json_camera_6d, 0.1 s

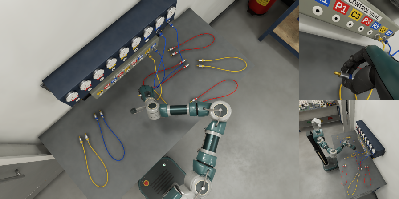R -44 -38 1252, -16 1 99, -19 -98 -2, 10, tips 13 29 124, 26 52 125, 6 56 125, -10 41 57, -22 41 52. Base. Camera 1322, 0 -22 -97
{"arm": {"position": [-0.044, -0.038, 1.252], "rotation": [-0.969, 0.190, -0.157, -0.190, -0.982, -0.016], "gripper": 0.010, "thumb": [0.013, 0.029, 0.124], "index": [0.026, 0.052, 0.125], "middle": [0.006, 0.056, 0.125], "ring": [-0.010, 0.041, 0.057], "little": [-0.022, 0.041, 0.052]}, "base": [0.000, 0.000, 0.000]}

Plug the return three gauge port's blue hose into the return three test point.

{"arm": {"position": [-0.031, -0.056, 1.242], "rotation": [-0.993, -0.041, -0.109, 0.051, -0.995, -0.089], "gripper": 0.000, "thumb": [0.019, 0.058, 0.113], "index": [0.021, 0.039, 0.119], "middle": [0.006, 0.043, 0.119], "ring": [-0.010, 0.042, 0.056], "little": [-0.021, 0.042, 0.051]}, "base": [0.000, 0.000, 0.000]}
